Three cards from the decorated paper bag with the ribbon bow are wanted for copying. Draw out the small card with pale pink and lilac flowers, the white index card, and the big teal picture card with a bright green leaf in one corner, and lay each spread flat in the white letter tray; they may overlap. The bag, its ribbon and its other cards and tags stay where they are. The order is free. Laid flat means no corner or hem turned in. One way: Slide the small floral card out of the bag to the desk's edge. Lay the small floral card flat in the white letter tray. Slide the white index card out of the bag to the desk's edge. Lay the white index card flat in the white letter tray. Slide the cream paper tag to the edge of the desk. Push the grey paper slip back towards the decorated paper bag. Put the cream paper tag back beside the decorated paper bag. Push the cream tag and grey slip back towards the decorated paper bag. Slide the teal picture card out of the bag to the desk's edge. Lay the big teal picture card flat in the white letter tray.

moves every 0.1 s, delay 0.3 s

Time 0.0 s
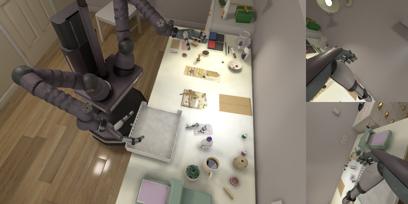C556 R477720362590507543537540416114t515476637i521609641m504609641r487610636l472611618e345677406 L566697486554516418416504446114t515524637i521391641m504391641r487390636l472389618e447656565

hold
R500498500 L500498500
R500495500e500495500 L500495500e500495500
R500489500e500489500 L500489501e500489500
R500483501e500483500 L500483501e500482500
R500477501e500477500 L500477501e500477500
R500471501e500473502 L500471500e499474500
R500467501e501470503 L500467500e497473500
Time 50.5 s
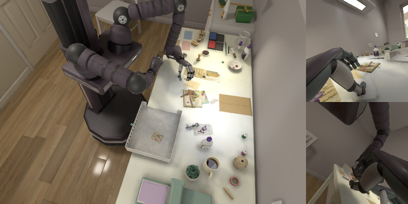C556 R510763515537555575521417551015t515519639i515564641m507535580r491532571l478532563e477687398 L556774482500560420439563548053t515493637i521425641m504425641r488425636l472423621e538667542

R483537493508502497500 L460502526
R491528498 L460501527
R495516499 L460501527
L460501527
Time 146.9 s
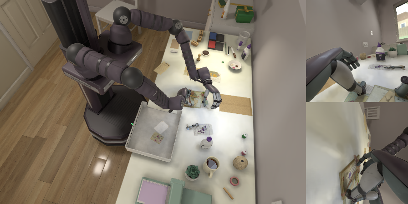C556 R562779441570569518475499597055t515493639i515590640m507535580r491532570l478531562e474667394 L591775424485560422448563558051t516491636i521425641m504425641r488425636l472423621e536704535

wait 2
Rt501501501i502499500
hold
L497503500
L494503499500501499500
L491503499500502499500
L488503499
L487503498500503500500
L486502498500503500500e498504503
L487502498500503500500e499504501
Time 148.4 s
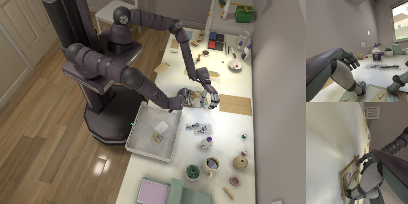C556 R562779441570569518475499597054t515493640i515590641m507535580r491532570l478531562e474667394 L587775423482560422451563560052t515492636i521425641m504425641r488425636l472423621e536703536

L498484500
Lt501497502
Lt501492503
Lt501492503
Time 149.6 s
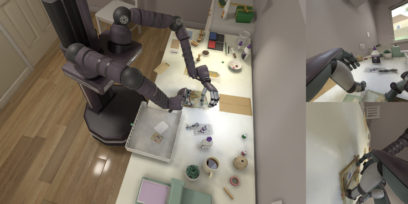C556 R562779441570569518476499597054t515494640i515590641m507535580r491532570l478531562e473667393 L585770424481560422451563561050t515490639i521425641m504425641r488425636l472423621e537699539

R495474503501504501500t501504500i500495500m500500499 L520489531500493500500
R492470514504504502500t500517501i500482499m500500497r500500497l500501498 L520488531500493500500
R486475528509505505500t500531499i500470495m500500496r500500496l500500497 L519488532500493500500
R480484541514507507500t499500499i499500500m500500501r500500501l500500501 L519489532500493500500
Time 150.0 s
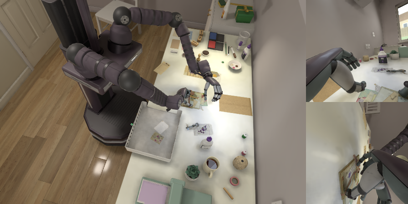C556 R561779440571569513483499599054t515495640i516591641m507535580r491532570l478531562e471666389 L592767433487560421447563557051t515491640i521425641m504425641r488425636l472423621e536697547

R475490550517509509500t499494499i499507501e494512489 L520489531500493500500
R472494556519510509500e497516492 L519489530500493500500
R471494558519510510500t500499500i500496500 L517489526500494500500
R471495558519510510500t500503500 L510493517
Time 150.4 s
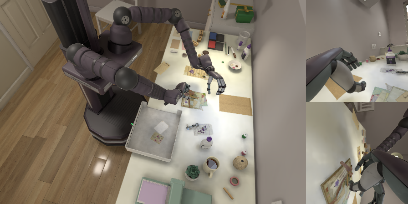C556 R557770447569571514489491599021t516516640i516568638m507535577r491532568l478531561e468661387 L601763444494560420442563552051t515491640i521425641m504425641r488425636l472423621e535694553

R470495557519510510500t500504500i500496500 L504496508
R469495555519510510500t500504500i500496500
R467495553520508509500t500508500i500496500
R465494550521504508500t500502500i500496500
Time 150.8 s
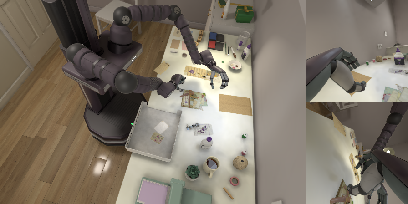C556 R549768466563574522503469595034t515507640i515575640m507535580r491532570l478532563e468665386 L607760453499560420438563548051t515491640i521425641m504425641r488425636l472423621e533691557

R463494548522500506500t500501500i500496500
R461493545523497505500t500495500i500499500
R460493544524496504500t501506499i501492498m500500499r500500499l500500499
R459493544524496504500t500502500i500497500m500499500r500500499l501500500 L499499499
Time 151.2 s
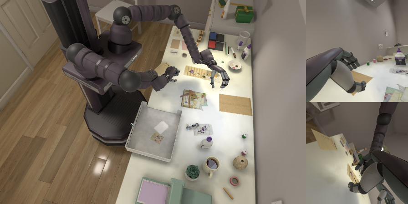C556 R539767485558574534515449585024t515514640i515570640m507535580r491532570l478532563e472669390 L607760454500560420438563547051t515491640i521425641m504425641r488425636l472423621e533691557

R458496539524497503500t500503500i500498501r500500499l501500500
R456500531524497503500t499504500m500500501r500500501l500500501
R454507519525498503500r500500501l499500500
R451514507525498502500t500504500i500495499m500500499r500500501
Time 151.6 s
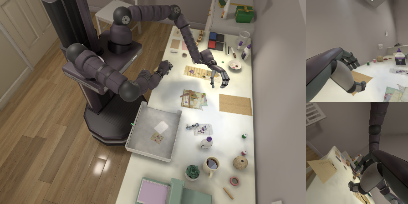C556 R526765501553565554516430569019t516515639i516564639m507535579r491532570l478532562e469685387 L607760454500560420438563547051t515491640i521425641m504425641r488425636l472423621e533691557

R451520498524499501500t501510499i501488497m500500496r500501497l500500497
R454526493522499501500t500501500i500501500m499500500r500500499l501500500
R461531493518499500500m500500502r500500501l500500501
R472536495512499500500m500500502
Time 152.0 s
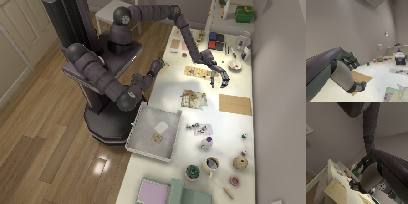C556 R512766510550550571517414548016t515519639i515564641m507535580r491532570l478532563e463705386 L607760454500560420438563547051t515491640i521425641m504425641r488425636l472423621e534691557

R483534498507499499500r500500501
R491522500
R496511500
hold
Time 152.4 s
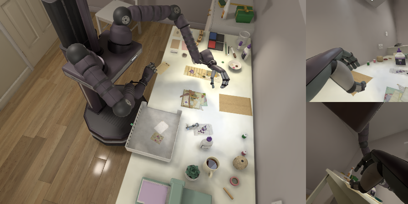C556 R499774509549533580517406529014t515520639i515564640m507535580r491532570l478532563e456720388 L607760454500560420438563547051t515491640i521425641m504425641r488425636l472423621e533691557

hold
hold
hold
hold
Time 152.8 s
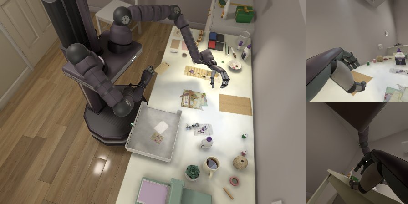C556 R497780509549531581516405526015t515520639i515564640m506535580r491532570l478532563e456724390 L607760454500560420438563547051t515491640i521425641m504425641r488425636l472423621e534691557

R506500501500504500500
R513500503500508500500
R518501504500511500500
R519501504500512500500t500505500i500495500
R514500503
R507498502i500495500
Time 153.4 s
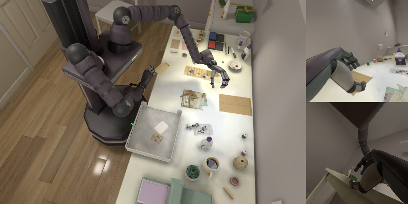C556 R499780509552531580517405526015t515520639i515564640m506535580r491532570l478532563e455725391 L607760454500560420438563547051t515491640i521425641m504425641r488425636l472423621e534691557

R502497501t500504500i500495500
R500496500i500495500
R499496499t500503500i500495500
Rt500503500i500495500
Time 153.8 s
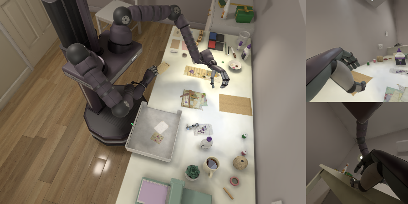C556 R504780510560531574519405524008t515525639i515560641m506535580r491532570l478532563e453729392 L607760454500560420438563547051t515491640i521425641m504425641r488425636l472423621e534691557

R499497500t500504500i500495500
R499497500t500504500i500495500
R499496500t500504500i500495500
Rt500504500i500495500
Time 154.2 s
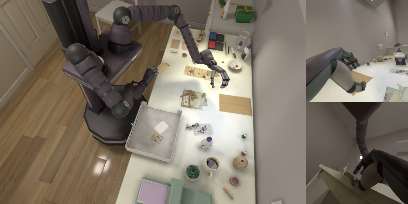C556 R504779510560531574520405524000t515529639i515553641m507535580r491532570l478532563e453729392 L607760454500560420438563547051t515491640i521425641m504425641r488425636l472423621e534691557

R499496500t500504500i500494499
Rt500504500i500494499
R499497500t500505500
R499497500t500506500
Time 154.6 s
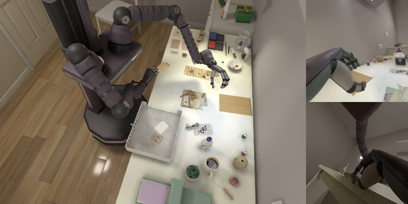C556 R504779510560531574520405524000t515533639i515547641m507535580r491532570l478532563e453728391 L607760454500560420438563547051t515491640i521425641m504425641r488425636l472423621e534691557

R499487499499500500500t500504499i501494498
R500477499499501501500t501509497i502489495m500500498r500500498l500500498
R504469497498501501500t501514495i503484493m500500496r500500496l500500497
R508468496498502502500t501515495i503484493m500500496
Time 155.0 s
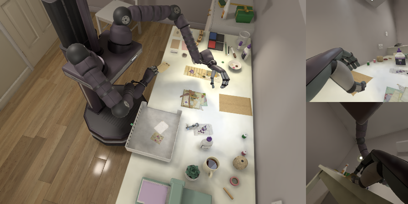C556 R504778510560531574520405524000t515534641i515547642m507535580r491532570l478532563e453728391 L607760454500560420438563547051t515491640i521425641m504425641r488425636l472423621e534691557

R514470493497502502500m500500496r500500496l500501497
R518473491497503503500m500500496r500501496l500501497
R521474489496503503500m500500496l500501497
R521475489496503502500m500500496r500501497l500501497e500480487
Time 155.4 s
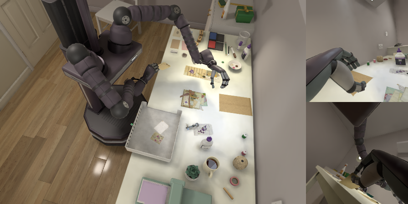C556 R506769509560534572522406526000t515534640i515546642m507535576r491532567l478532560e453723387 L607760454500560420438563547051t515491640i521425641m504425641r488425636l472423621e534691557

R515482492m500500496r500501497l500501497 Le498504502
Rm500500496r500501497l500501497
Rm500501496r500501497l500501497
R500498499r500501497l500501498
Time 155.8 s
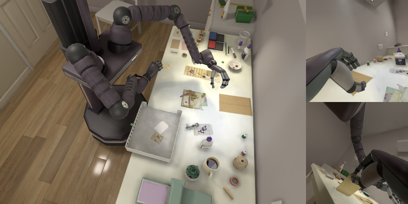C556 R513761506561539569526408529000t515534640i515545642m507535571r491534562l477533556e454716383 L607760454500560420438563547051t515491640i521425641m504425641r488425636l472423621e534691557

Rm500502498r500502498l500501499
hold
hold
hold
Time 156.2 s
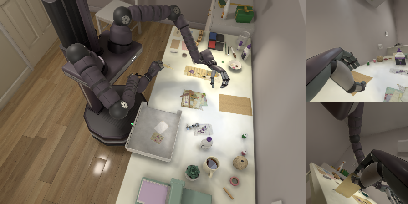C556 R515760505562539568526408530000t515534640i515546642m507537567r491535558l477535552e453715381 L607760454500560420438563547051t515491640i521425641m504425641r488425636l472423621e533692558

hold
hold
hold
hold
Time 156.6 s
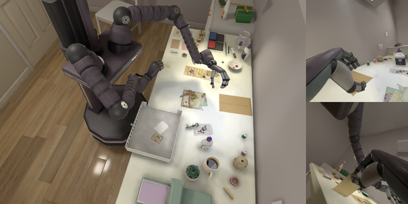C556 R515759505562539568526408529000t515534640i515546642m507538566r491537558l477535552e453715381 L607760454500560420438563547051t515491640i521425641m504425641r488425636l472423621e533692558

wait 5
R510486490499505502500 L504494507500498499500
R522473479498510503500 L510489515500497499500
R532463471497513503500 L514485522500496500500
R536462468496514503500 L515483523500496500500
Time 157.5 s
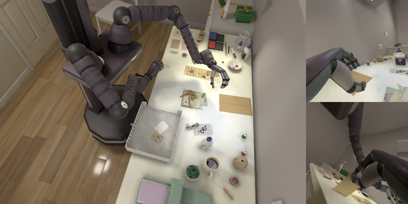C556 R515759505562539568526408529000t515534640i515545642m507538566r491537558l477535552e453715381 L607760454500560420438563547051t515491640i521425641m504425641r488425636l472423621e533692558

R540467466497516503500 L516483524500495500500
R543472465498518504500 L516483524500495500500
R547480463498521503500 L516483524500495500500
R550487462498522503500 L515484522500496500500
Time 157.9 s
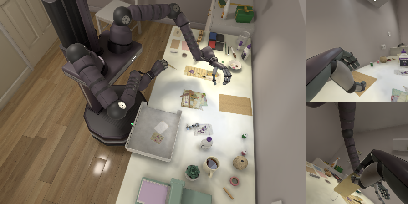C556 R522752498567542561532409528000t515534640i515546642m507538566r491537558l477535552e452708377 L611757458503560420437563545051t515491640i521425641m504425641r488425636l472423621e533689560

R552492460499523503500 L511488516500497500500
R553493460499523503500
R554494460499523502500e513497511
R555494461499523502500e514499513 Le499504502
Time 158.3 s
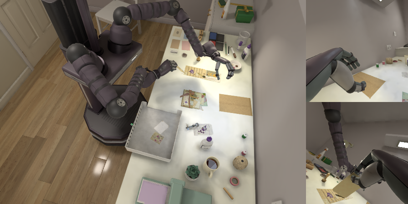C556 R539743483577547542542412522000t515534640i515546642m507538566r491537558l477535552e454700375 L618751467507560420434563542051t515491640i521425641m504425641r488425636l472423621e532685562

R555495461499523503500e516501516
R555495462499523503500e518502519
R554497462499523503500
R553498464499522502500
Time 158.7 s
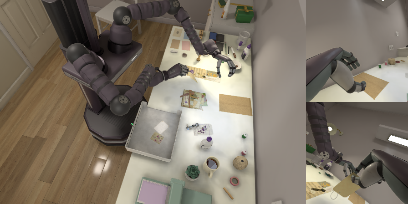C556 R558742469584550521549413511000t516534640i515546642m507538566r491537558l477535552e458699378 L620750469508560421433563541051t515491640i521425641m504425641r488425636l472423621e532684563

R552500467499519502500
R551501469500517501500e520505527
R549503470500516501500e519507529
R549504470500516501500e519508532
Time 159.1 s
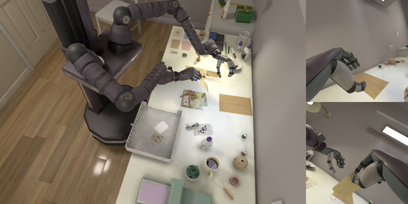C556 R576741455585553499553415499000t516534640i515546642m507538566r491537558l477535552e464699384 L620750469508560421433563541051t515491640i521425641m504425641r488425636l472423621e531685563

R549505471500515501500e521507537
R549505472500515501500e523504542
R547506474500515501500e522505547
R542509477500514502500
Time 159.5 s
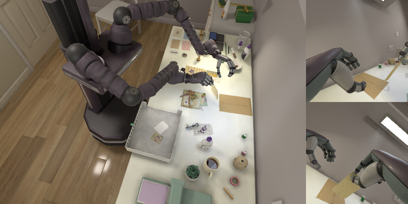C556 R593742443582554483553416489000t516534640i515546642m507538566r491537558l477535552e471701393 L620750469508560421433563541051t515491640i521425641m504425641r488425636l472423621e531685563

R525514485501510502500e515503539
R507519494501505502500e510500524
R491522502501502503500
R483522506501500503500
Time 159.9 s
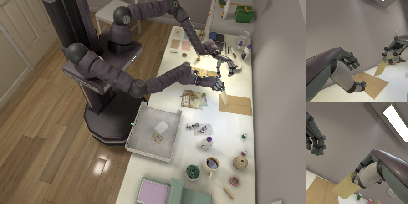C556 R609745433577556469552417480000t516534640i515546642m507538566r491537558l477535552e478702407 L620750469508560421433563541051t515491640i521425641m504425641r488425636l472423621e531685563

R478522509501500503500
R475521510501500503500
R475520511502500504500
R477519510502500505500e497503495
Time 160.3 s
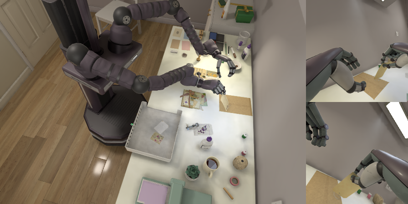C556 R609752433574559467554419476000t516534640i515546642m507538566r491537558l477535552e480702412 L620750469508560421434563541051t515491640i521425641m504425641r488425636l472423621e531685564

R479521508502500505500e500498499
R482520507502500505500 L498500498
R485518506502500506500t500510497i502490495m500499502r500499503l500499502 L496502494500501499500
R488515504503500506500t499504498i500498497m500499504r500498506l500498505 L494505488500503499500
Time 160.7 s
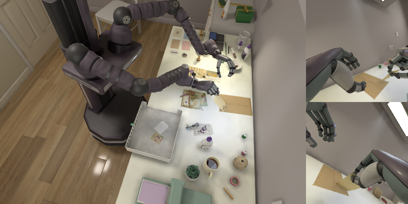C556 R601759436571562468557422475000t516534640i515546642m507538566r491537558l477535552e479705410 L620750469508560421434563541051t515491640i521425641m504425641r488425636l472423621e531685564

R492513502503500506500t499492499i500511498m500498512r500495509l500499507 L493506484500504500500
R494511502503500506500t498497500i499505499r500497509l500499506 L492507482500505500500
R496509501503500507500t499487501i500515500l500499505 L492507482500505500500
R496509501503500508500t500494500i500507500m499500503r500500503l500498503 L492508483500505500500
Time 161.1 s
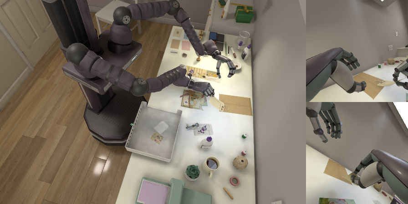C556 R596766439567567469562426473000t516535640i515547642m507537568r491535561l478534555e479704409 L619751468508560420434563541051t515491640i521425641m504425641r488425636l472423621e532686563

R497508500504500509500t500493500i500507500 L491508482500505500500
R497508501504500509500 L491508482500505500500
R494506502504500509500 L492507482500505500500
R491504504503500508500 L492507483500504500500
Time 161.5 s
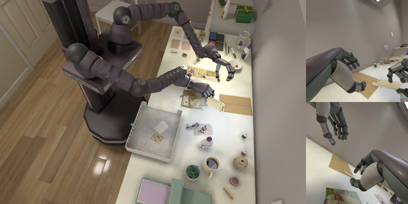C556 R594770439562573472567432470009t515524640i515560640m507535579r491532570l478532562e478704409 L616753462503560420437563545051t515491640i521425641m504425641r488425636l472423621e533687558

R486502505503500507500 L494505488500503500500
R483500507503500506500t500497500i500502500
R481498507502499505500e496499490
R479495508501498504500t500495500i500505500
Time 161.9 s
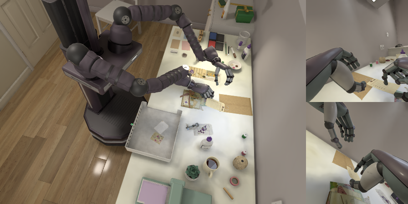C556 R593773440554580475573440467012t515522640i515562641m506535580r491532570l478531562e478703408 L614756456499560420439563548051t515491640i521425641m504425641r488425636l472423621e535689554

R475490509501493502500t500485500i500516500
R471484511500488500500t500495500i500505500
R467481511500485498500t500488500i500512500
R467480512499484497500t500480500i500519500e484487467
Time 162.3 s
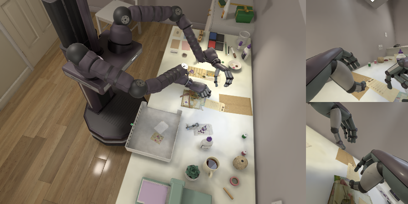C556 R587773443549584478577446466016t515519640i515565641m506535580r491532570l478531562e477702405 L613757455497560420440563549051t515491640i521425641m504425641r488425636l472423621e535690552

R475485509t501476500i500524500e488491477
R486492504500494499500
R495496501t500493499
hold
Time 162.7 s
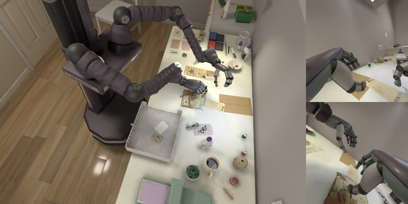C556 R578768447553583485580445478042t514502640i515583641m506535580r491532570l478531562e473697395 L613757455497560420440563549051t515491640i521425641m504425641r488425636l472423621e535690552

hold
R499499500
hold
R498499500499499500500 L499499498
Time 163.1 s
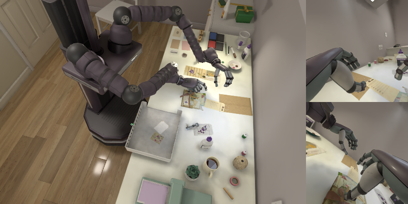C556 R574766449555583488581444482066t515485639i515598641m506535580r491532570l478531562e471696392 L613757455497560420440563549051t515491640i521425641m504425641r488425636l472423621e535690552

R496500499495494500500 L498502493
R493501499491489500500 L496506487
R491503499487484500500 L495508482500501499500e501511489
R489503499486483500500 L495509480e502514487
R489503498485482500500 L495510479e501515487
R489503498485482500500 L495510480500501500500
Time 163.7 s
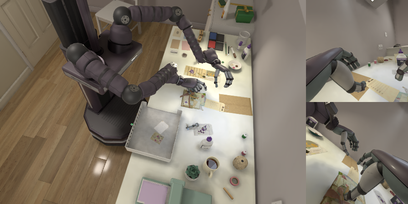C556 R574766448555582487582444489067t515485639i515598641m506535580r491532570l478531562e471695391 L613758453497560420440563549051t515491640i521425641m504425641r488425636l472423621e536691551

R489504498485482501500 L495510480
R489503499485482501500 L495509480
R489503498485482500500e498482495 L495510480
R489503498486482500500i500501500e497483494 L496509480
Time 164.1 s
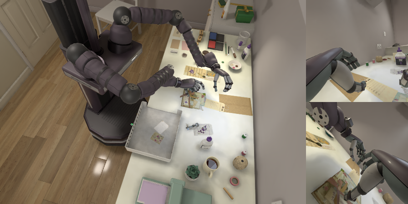C556 R571768448557580485582444515067t515485639i515598641m506535580r491532570l478531562e470689388 L611762446497560420441563550051t515491640i521425641m504425641r488425636l472423621e536695547

R488504498486483500500e498483495 L495509479501501500500
R489503498485483500500e500482498 L495509479
R489503499485482501500e500482499 L495510480
R489503498485482501500e500481500 L495510479500501499500
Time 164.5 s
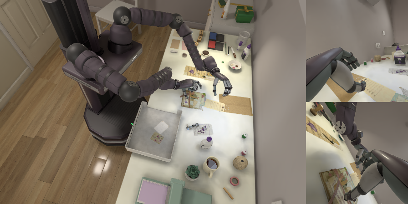C556 R568769448560578483576450540067t515485639i515598641m506535580r491532570l478531562e469682386 L610765440496560420441563550051t515491640i521425641m504425641r488425636l472423621e536698543

R489503498486482501500 L496510480
R489503498486482500500t500499500 L495509481
R489503498485482500500 L496506486
R489504498485482500500 L497502493500500500500
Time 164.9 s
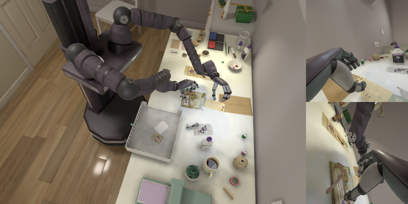C556 R565770447563576482568458560067t515485639i515599641m506535580r491532570l478531562e469676386 L609769434495560421441562551051t515491640i521425641m504425641r488425636l472423621e536702537

R489503498485483500500
R489503498485483500500
R490503497485483500500
R489503498485482501500i500501500
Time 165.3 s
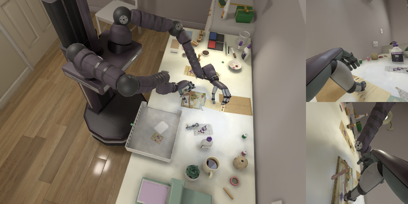C556 R561771447566573483552472581068t515484639i515599641m506535580r491532570l478531562e469670387 L607772428495560420442563551051t515491640i521425641m504425641r488425636l472423621e536704533

R490503498486482501500
R489503498486483501500 L499499500
R492502498490488500500
hold
